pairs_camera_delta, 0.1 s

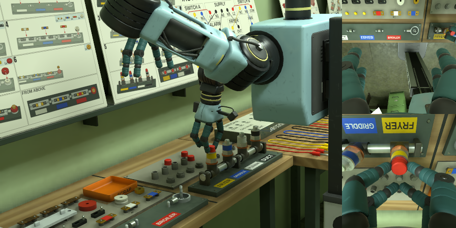R 104 92 1684, -7 94 33, -60 22 -77, 21, tips 19 -18 130, 19 19 130, -19 8 127, -19 -7 127. L -56 -116 1414, 6 97 23, 60 -22 77, 112, tips 19 66 131, 19 -66 131, -19 -66 131, -19 66 131. Base. Camera 597, -5 -97 -23

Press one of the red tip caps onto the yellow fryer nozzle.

R: position x=-1 y=-2 z=+1 grip=+14 thumb thumb_x=+0 thumb_y=-6 thumb_z=+1 index index_x=+0 index_y=+8 index_z=+0 middle middle_x=+0 middle_y=+13 middle_z=+3 ring ring_x=+0 ring_y=-14 ring_z=+3 | L: position x=+0 y=+0 z=+0 | base forward=+0 left=+0 turn_left=+0.0
